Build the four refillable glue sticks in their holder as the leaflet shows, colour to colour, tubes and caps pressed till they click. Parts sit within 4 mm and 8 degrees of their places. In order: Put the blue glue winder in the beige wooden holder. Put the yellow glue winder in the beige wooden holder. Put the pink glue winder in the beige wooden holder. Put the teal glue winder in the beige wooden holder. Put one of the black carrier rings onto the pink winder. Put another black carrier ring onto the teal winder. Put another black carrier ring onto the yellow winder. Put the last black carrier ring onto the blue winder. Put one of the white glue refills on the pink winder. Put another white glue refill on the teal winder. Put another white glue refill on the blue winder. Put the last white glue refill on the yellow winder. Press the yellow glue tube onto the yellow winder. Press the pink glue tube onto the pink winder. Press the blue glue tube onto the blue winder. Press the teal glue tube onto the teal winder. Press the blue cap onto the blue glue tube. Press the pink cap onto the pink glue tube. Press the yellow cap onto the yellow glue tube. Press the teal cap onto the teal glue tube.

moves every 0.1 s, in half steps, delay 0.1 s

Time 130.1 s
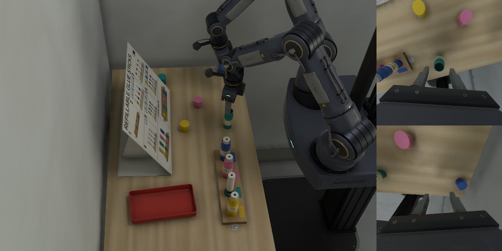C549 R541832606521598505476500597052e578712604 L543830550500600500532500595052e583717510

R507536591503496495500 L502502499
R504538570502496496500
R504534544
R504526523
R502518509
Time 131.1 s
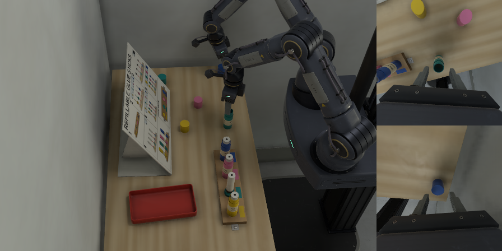C549 R541843626525597507473500596052e570722612 L543831551500600500532500595052e583717511

hold
R502496496 L502498496
R502496493
hold
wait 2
L503522497
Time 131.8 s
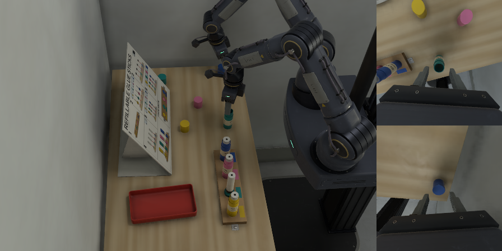C549 R541843625525597507473500596052e570722612 L543831550500600500532500595052e583717510

L502546496
L500558497
L502560499
L503546497
L503530497
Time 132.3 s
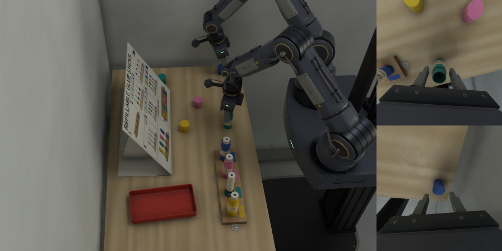C549 R541843625525597507473500596052e570722612 L543844550500600500532500595052e578723515

L502514499
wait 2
L503498497500500500460
L503498497500500500460
L502498499500500500460
hold
L502500499500500500460
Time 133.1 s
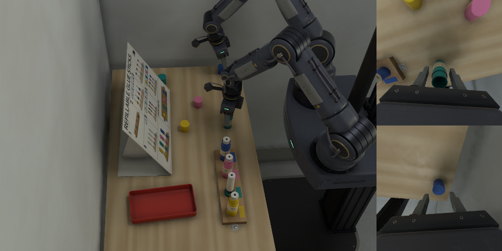C549 R541843625525597507473500596052e570722612 L543847550500600500532500595050e577726516

L503500497500500500465
L503494497
L502468496
R502498499 L501438492
L500414482
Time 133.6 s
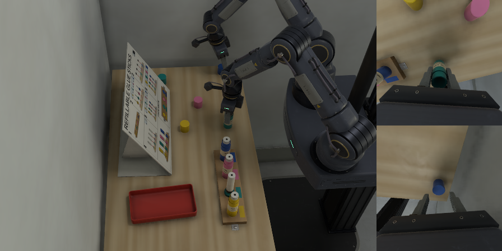C549 R541843625525597507473500596052e570722612 L543844550500600500532500595033e578724515

L501402467
L500404450e539446441
L500416435e535452436
L499430419e530458430
L496442406
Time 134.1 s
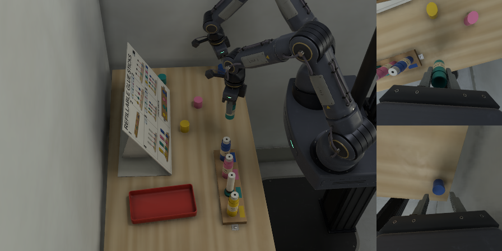C549 R541843625525597507473500596052e570722612 L542820539500600500532500595033e587710500

L497458398
L497472395
L497480395
L497486392
L498492389
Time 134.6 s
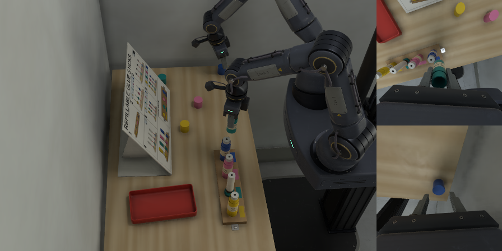C549 R541843625525597507473500596052e570722612 L541809512500600500532500595033e594702480

L498494389
L497498392
L498500396
L497506410
L498508433
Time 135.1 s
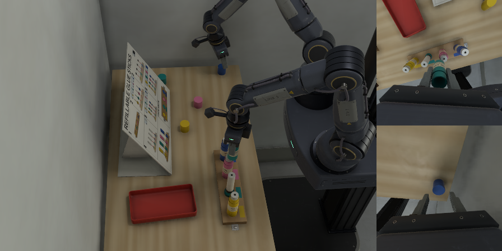C549 R541843625525597507473500596052e570722612 L540809482500600500532500595033e599701465

L499510459
L501510476
L501508489
L502506493
hold
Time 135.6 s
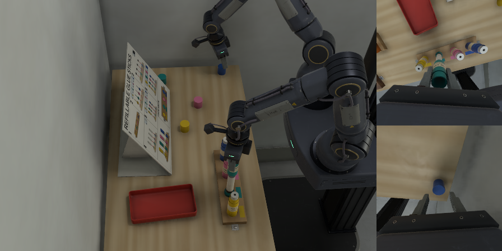C549 R541843625525597507473500596052e570722612 L539811472500600500532500595033e598702461

L503500500
hold
hold
hold
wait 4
L502504499
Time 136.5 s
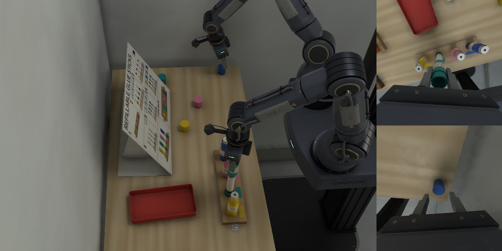C549 R541843625525597507473500596052e570722612 L539812472500600500532500595033e598702461

L502508499
L502512499
L502514499
L502514499
L503512500
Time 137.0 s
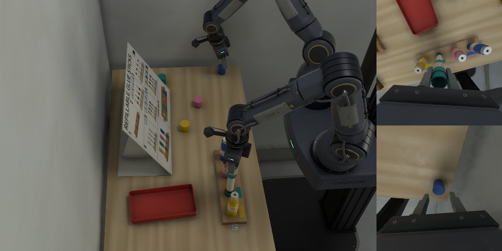C549 R541843625525597507473500596052e570722612 L539815471500600500532500595033e596702462

hold
hold
hold
L502524499
L502552499
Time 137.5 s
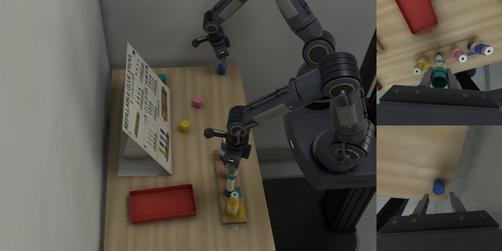C549 R541843625525597507473500596052e570722612 L539817472500600500532500595033e595703462

L502574499
L500580500
L503564500
L504542499
L502528499
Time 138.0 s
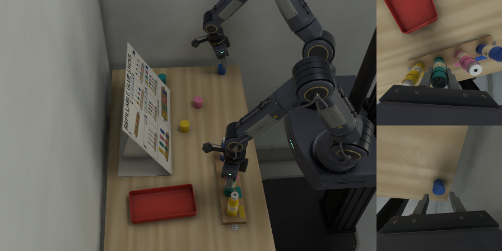C549 R541843625525597507473500596052e570722612 L539835472500600500532500595033e581710465

L500528497
L500528497
R502504499 L502524499
R502530499 L502520499
R500554497 L502518499
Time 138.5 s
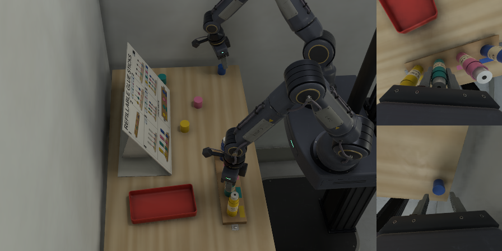C549 R542844625525597507473500596052e570722612 L539840471500600500532500595033e576713466

R500550497 L503508497
R502532499 L503500497e502498506
R502514499 L503498497
hold
hold
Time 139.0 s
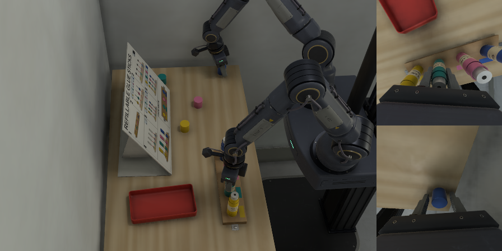C549 R541855625525596507473500596052e564729613 L539840471500600500532500595033e577713466

R502496499498500501460 L503498497500500500519
R502498499498500501460
R502498499500500500460
hold
hold
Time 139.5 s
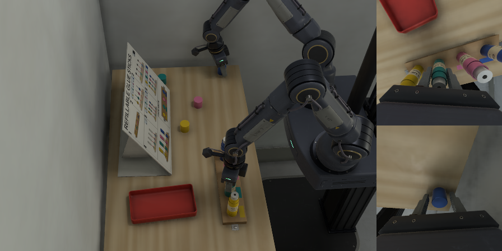C549 R541854625525597507473500596046e564729613 L539840471500600500532500595044e577713466

R503500500500500500460
hold
hold
R502494499 L501496502
R503470495 L501474502
R502442487 L502448499
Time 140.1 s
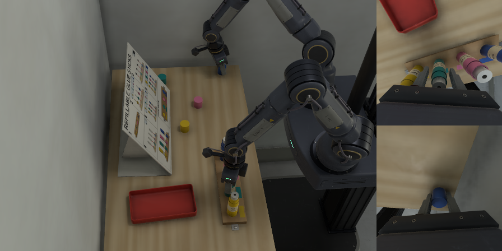C549 R541854625525597507473500596034e564729613 L539840471500600500532500595052e577713466

R501422470501498502500 L502426496
R500414450 L498412491
R499420430500498500500 L486414475500498500500
R500436416499498498500 L477430457500496500503
R499452409499496498500 L464458439500494500500
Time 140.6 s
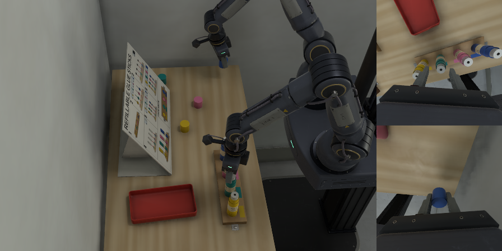C549 R541835615524597508472500596034e575716607 L538820469500600500532500595052e591704462

R498460402 L455480425500492500500
R498470399500498500500 L452494422500492500500
R498476399500496500500 L456498427500492500500
R500482395 L465500440500492500500
R499484393499496498500 L475498458
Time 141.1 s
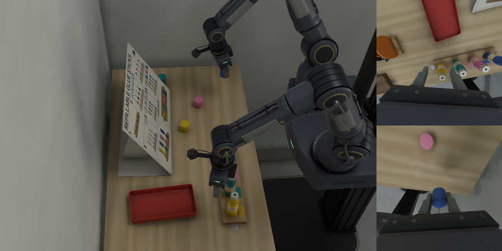C549 R540825588524597508468500595034e578710597 L526814450500600500525500597055e588707456

R497486395 L485498473498498501500
R499486393500496500500 L491498484
R500488398 L496498493500498500500
R498486396498496501500
R498486399
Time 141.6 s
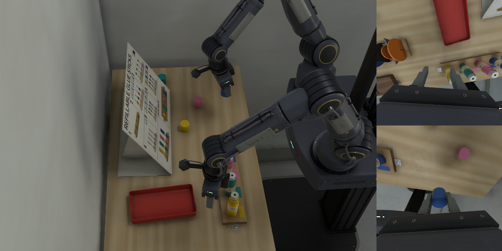C549 R539821559524596510465499594034e573710585 L521814443500600500522500598055e584710455

R498488396500496500500
R499490393499496498500
R498492396
R500494398498498501500
R499496403498496501500
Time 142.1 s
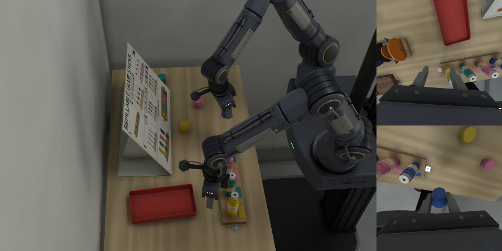C549 R539818530525596510462500593034e568714570 L521814443500600500522500598055e584710455

R499500419498496501500
R499506438
R500508463
R502508480
R501508492
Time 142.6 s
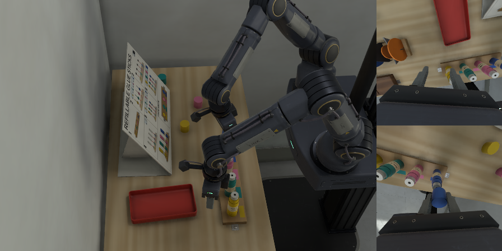C549 R538819510524597510460500592034e564719557 L521814443500600500522500598055e584710455

R500506497500498500500
hold
R501500502500500500500
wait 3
R503498503
R502500506 L501498504
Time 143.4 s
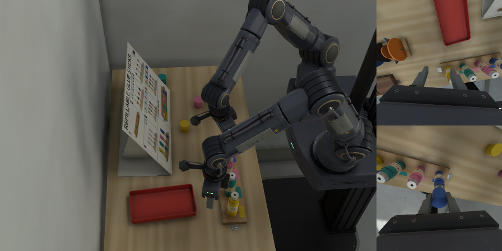C549 R538820509524597510460500592034e564720555 L521814443500600500522500598055e585710455

R502500506 L502498506
hold
hold
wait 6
R501512502
R501522502
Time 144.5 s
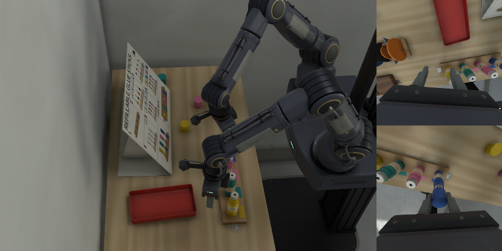C549 R538820509524597510460500592034e564720555 L521814443500600500522500598055e585710455

R501522502
R501516502
R501514502
R501512502
R501508502
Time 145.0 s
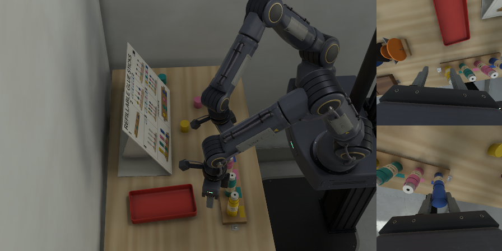C549 R538826509524597510460500592034e562723554 L521814443500600500522500598055e585710455

hold
hold
hold
R504508502e491508502
R504520502
R503526500
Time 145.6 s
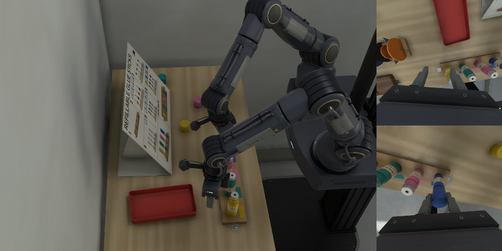C549 R538828509524597510460500592034e561724554 L521814443500600500522500598055e585710455

R501526502
R503520503
R503516503
R503508503
R503500503500500500519
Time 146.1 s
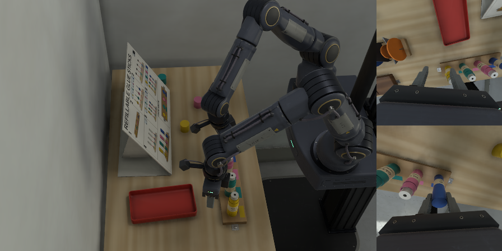C549 R538830509524597510460500592034e560725553 L522814443500600500522500598055e584710455

R503498503
hold
hold
hold
hold
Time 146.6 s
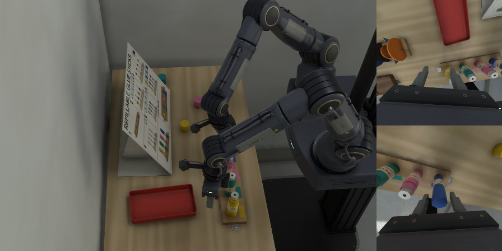C549 R538830509524597511460500592053e560725553 L521814443500600500522500598055e585710455

R501492502
R501470502
R501444504
R497426521500504503500
R488428542498506504500
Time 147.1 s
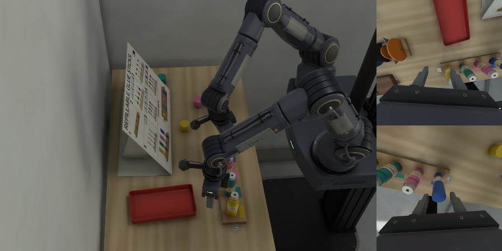C549 R538824509524597511460500592053e562722555 L521814443500600500522500598055e585710455

R480464567498510507500
R473504586498514510500
R470528594498516510500
R470532591498514510500
R470534591498514510500
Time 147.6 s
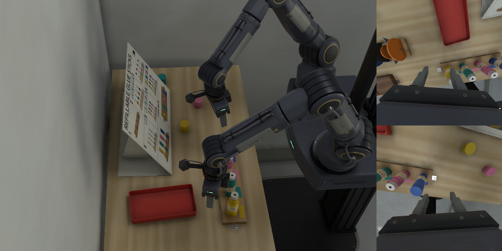C549 R532818528518598506470499595053e567715569 L521814443500600500522500598055e584710455

R471534590498514510500
R471534593498514510500
R471534590498514510500
R470538591499516511500
R472538587499514511500
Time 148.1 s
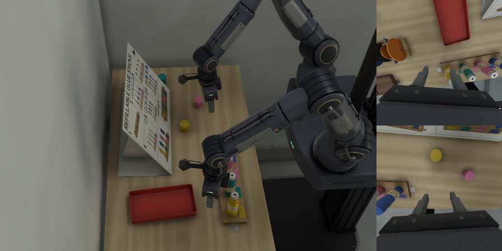C549 R523828552510600502483499599053e566715581 L521814443500600500522500598055e585710455

R473542586498514510500
R475544579499514508500
R481540561501510507500
R487534540500506506500
R494526524
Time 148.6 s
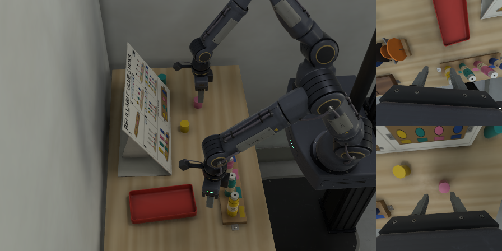C549 R516840574502600500496500600053e562720589 L521814444500600500522500598055e585710455

R499518511
R500508503
hold
hold
R503498500
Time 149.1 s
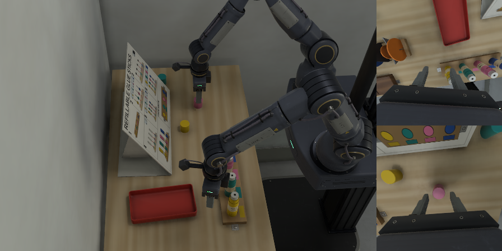C549 R514844577500600500497500600053e560723591 L521814443500600500522500598055e585710455

hold
hold
R502498499
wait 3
R502528499
R503554497
R502552499
R500534500
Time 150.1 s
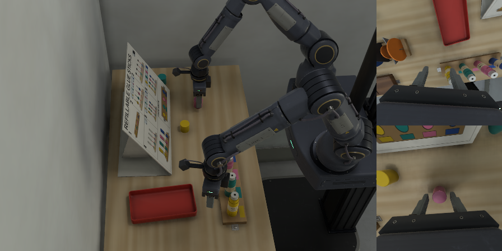C549 R514851577501600500497500600053e556726590 L521814443500600500522500598055e585710455

R501516502
hold
R503498500
R502498499498502501460
R502498499498500501460
R503498500500500500460
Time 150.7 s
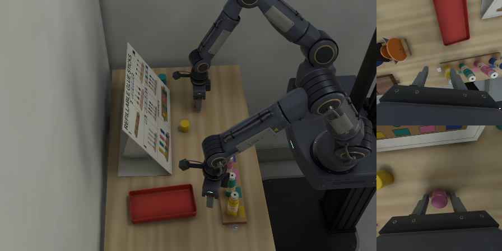C549 R514855577500600500498500600053e554729589 L521814443500600500522500598055e585710455

R503498500500500500460
R500498500500500500490
R500498500500500500490
R502494499500500500490
R503470495
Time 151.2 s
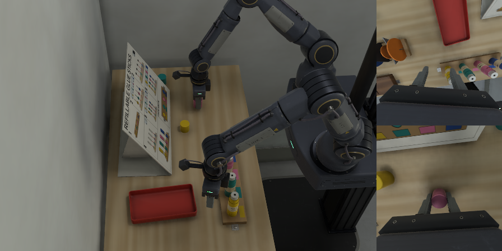C549 R514855577500600500497500600035e554729589 L521814443500600500522500598055e585710455

R505442488500498500500
R511422470500494500500
R517420452500490500500
R520424433500488500500
R523434422502486499500
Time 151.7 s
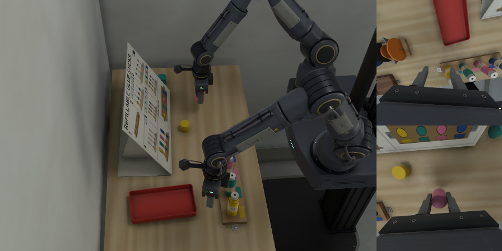C549 R516839570500600500493500600035e562719588 L521814443500600500522500598055e585710455

R525444415502484499500
R527452411500482500500
R529458404498482501500
R529466404500482500500e507494468
R528470403499482498500
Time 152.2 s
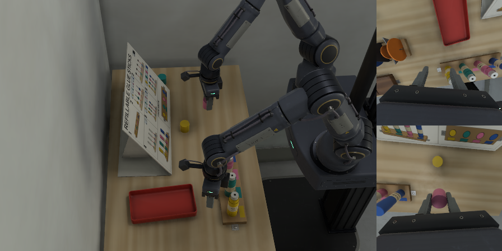C549 R523825547500600500478500598035e570712579 L521814443500600500522500598055e584710455

R528472403499482498500
R529474402500482500500
R528476403500482500500
R529478402498482501500
R531482400498480501500
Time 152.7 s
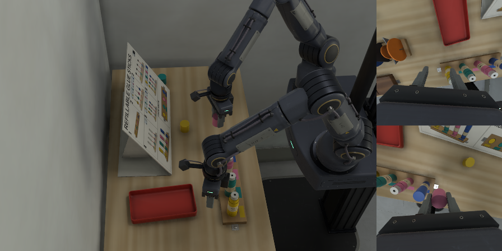C549 R530817520500600501462499592035e571712567 L521814443500600500522500598055e585710455

R529490402500482500500
R528500403499482498500
R522510427500486500500
R517518449498490501500
R509520474498494501500
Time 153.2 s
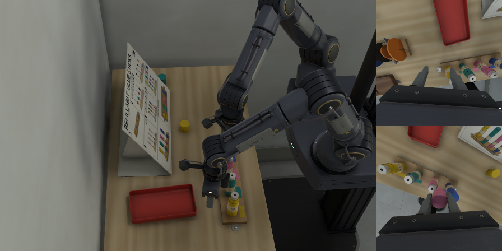C549 R537816494500600501447499585035e570716552 L521814443500600500522500598055e585710455

R504518489
R503512497
R501506502
hold
hold
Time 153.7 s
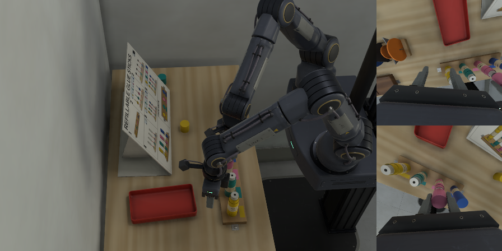C549 R538820490500600500445500583035e569719548 L521814443500600500522500598055e585710455

hold
hold
hold
hold
R503498503
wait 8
R503514503
R504526502
R501524502
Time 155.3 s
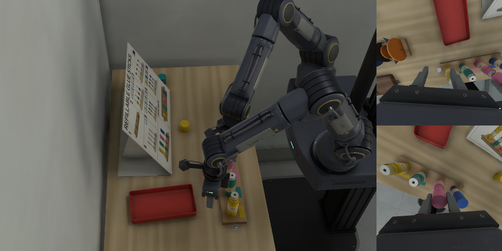C549 R538822490500600500445500583035e569719547 L521814443500600500522500598055e585710455

R501516502
R503514503
R503512503
R503508503
R503508503500500500500
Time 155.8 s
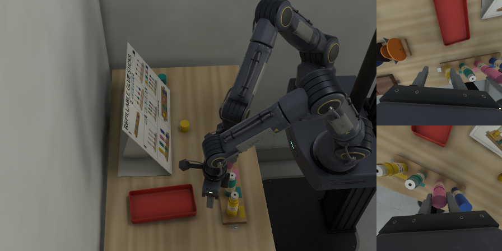C549 R538826490500600500445500583035e568721546 L522814443500600500522500598055e585710455

hold
hold
R501500504
R501492504 L501498502
R503490503
hold
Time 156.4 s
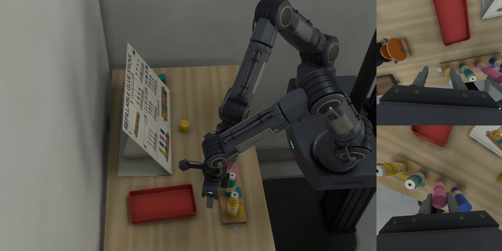C549 R538826490500600500445500583035e568721546 L521814443500600500522500598055e584710455

R504500502
R503504500
R501508502
R501510502
R503508503
